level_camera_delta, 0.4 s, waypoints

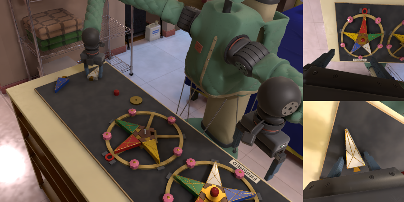R -250 815 1216, 0 100 0, 98 0 -21, 62. L 298 565 479, 0 100 0, -50 0 87, 110. Camera 842, 4 63 78, 100 -6 0

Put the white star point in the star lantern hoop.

R500500500500500500480 L500500500500500500500
